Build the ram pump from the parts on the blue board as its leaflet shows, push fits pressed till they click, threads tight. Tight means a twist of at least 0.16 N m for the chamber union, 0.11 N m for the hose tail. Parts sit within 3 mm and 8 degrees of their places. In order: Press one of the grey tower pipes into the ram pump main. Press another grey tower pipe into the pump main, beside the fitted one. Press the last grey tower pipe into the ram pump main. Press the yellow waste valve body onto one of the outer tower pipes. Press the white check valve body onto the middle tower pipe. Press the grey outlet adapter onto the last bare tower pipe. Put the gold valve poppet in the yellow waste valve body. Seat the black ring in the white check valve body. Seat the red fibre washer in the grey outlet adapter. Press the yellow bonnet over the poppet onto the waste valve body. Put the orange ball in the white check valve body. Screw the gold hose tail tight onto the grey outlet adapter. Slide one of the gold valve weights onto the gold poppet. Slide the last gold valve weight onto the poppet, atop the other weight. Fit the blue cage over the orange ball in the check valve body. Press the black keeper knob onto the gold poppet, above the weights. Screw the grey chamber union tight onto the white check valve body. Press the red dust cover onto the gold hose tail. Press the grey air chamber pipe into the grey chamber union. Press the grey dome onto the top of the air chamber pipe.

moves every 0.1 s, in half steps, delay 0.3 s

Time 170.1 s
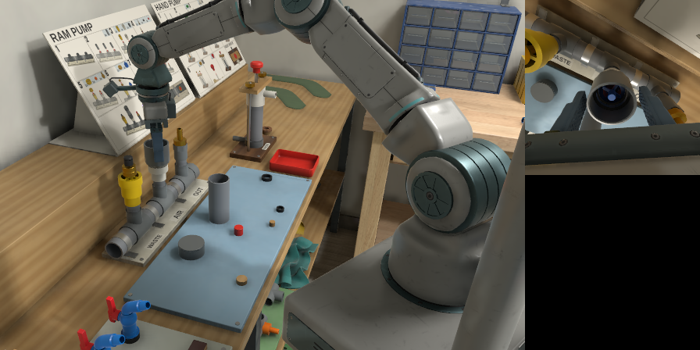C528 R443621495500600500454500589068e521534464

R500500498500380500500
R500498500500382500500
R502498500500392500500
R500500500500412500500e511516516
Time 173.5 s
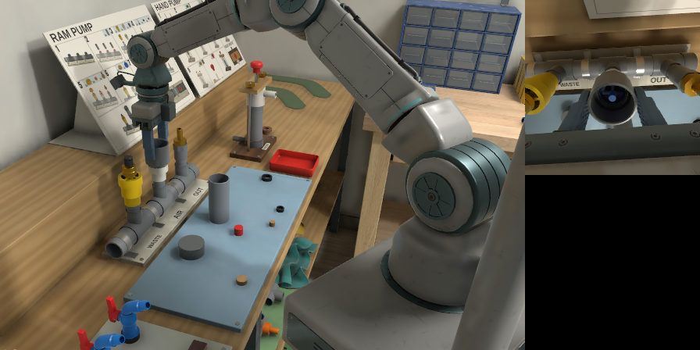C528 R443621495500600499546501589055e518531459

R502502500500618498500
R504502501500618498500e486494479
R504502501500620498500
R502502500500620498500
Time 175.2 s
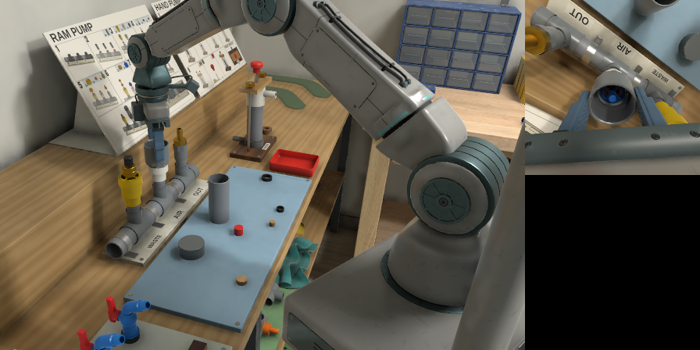C528 R444621496500600499538499407068e508527446

R500500500500454500500
R500500502500422500500e516502521
R500500502500400500500
R500500500500386500500
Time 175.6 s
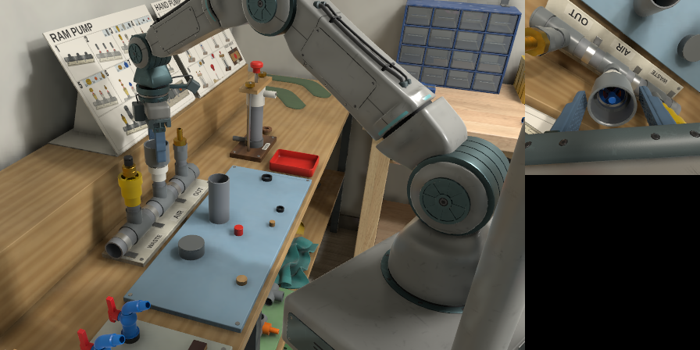C528 R443621495501600499545499411068e508528447

R500500498500382500500
R502500500500380500500
R500500500500382500500
R500500500500382500500
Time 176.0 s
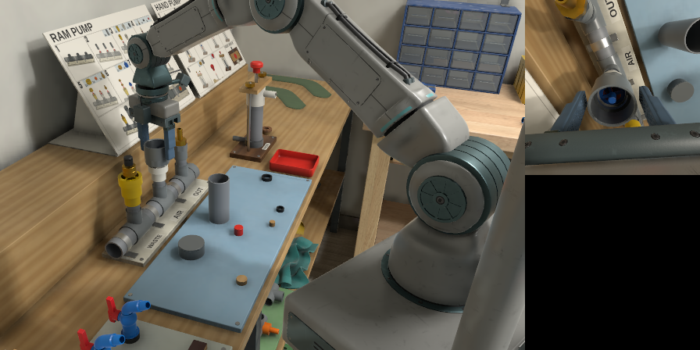C528 R443621495501600500592499462068e512528451

R500500500498382500500e521510526
R502500500498380500500
R500500502500382500500
R500500500500382500500
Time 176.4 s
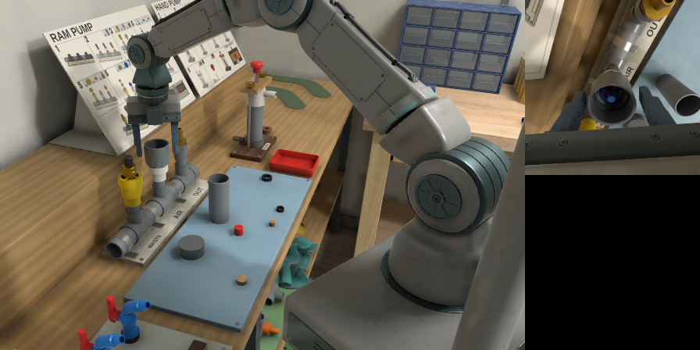C528 R443621495500600500591500543068e515529456

R500500498500382500500
R502500500500380500500e519516528
R500500500500380500500
R500500502500382500500
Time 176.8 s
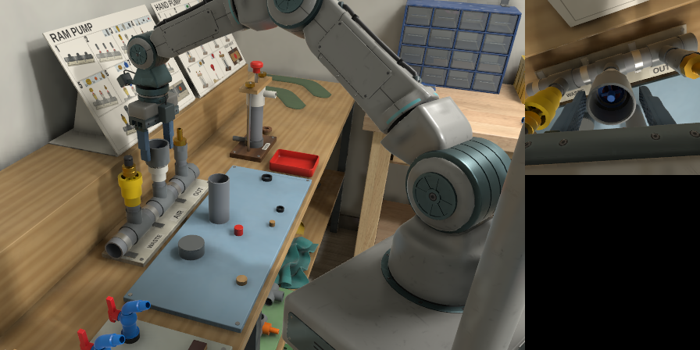C528 R443621495500600500529500596068e519531461

R500500500498382500500
R500500500500382500500
R500500500500382500500
R500500500500380500500
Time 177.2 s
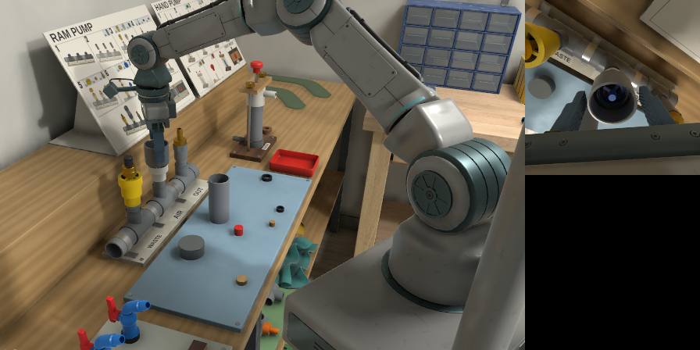C528 R443621495500600500449500586068e522535465

R500500500500380500500e514522521
R502502500500390500500
R502500500500406500500
R500500500500432500500
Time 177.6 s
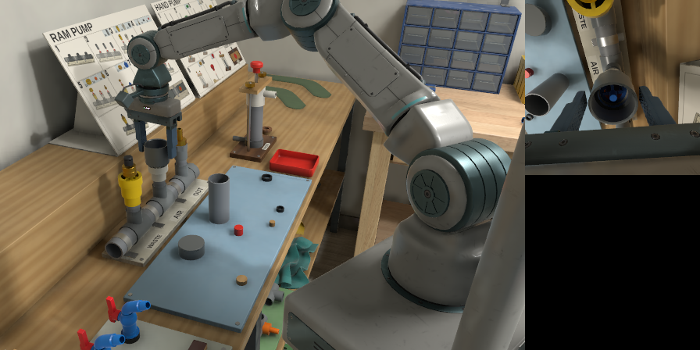C528 R443621495500600500402500520068e524538469

R500500500500466500500
R500500500
hold
R500500500500500500460
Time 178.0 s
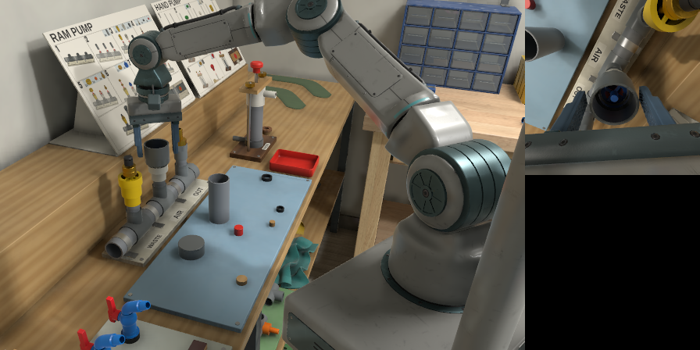C528 R443621495500600500408500462068e526541471

R500500500500500500460
R504500503500502500460
R502500502500502500490
R502500502500500500490
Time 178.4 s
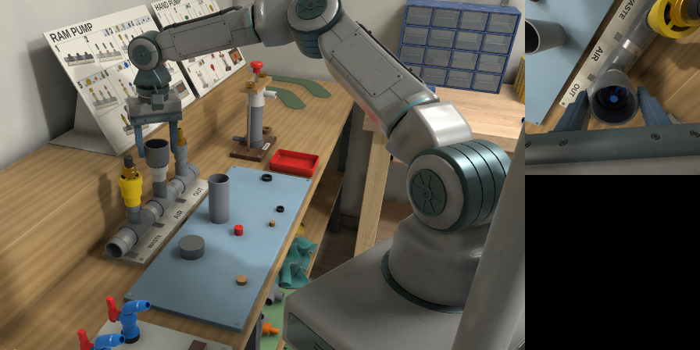C528 R443621495500600500408500460055e526541471

R502500502500500500490
hold
hold
hold
